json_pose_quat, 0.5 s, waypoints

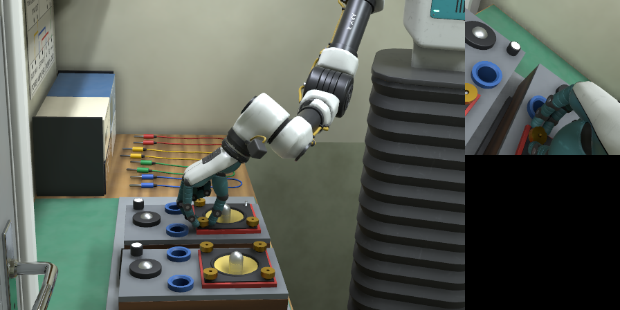R 561 -421 131, 0 0 -100, 30 -95 0, 14, tips 15 32 124, 24 61 125, 6 61 124, -10 41 57, -22 41 52. Base. Camera 1743 -95 697, -92 -21 -34, -24 97 4
{"arm": {"position": [0.561, -0.421, 0.131], "rotation": [0.002, -0.988, -0.151, -0.003], "gripper": 0.014, "thumb": [0.015, 0.032, 0.124], "index": [0.024, 0.061, 0.125], "middle": [0.006, 0.061, 0.124], "ring": [-0.010, 0.041, 0.057], "little": [-0.022, 0.041, 0.052]}, "base": [0.000, 0.000, 0.000]}

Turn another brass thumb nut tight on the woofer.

{"arm": {"position": [0.561, -0.423, 0.131], "rotation": [0.002, -0.934, -0.357, 0.001], "gripper": 0.027, "thumb": [0.015, 0.025, 0.124], "index": [0.024, 0.067, 0.125], "middle": [0.006, 0.068, 0.125], "ring": [-0.010, 0.040, 0.061], "little": [-0.022, 0.041, 0.054]}}
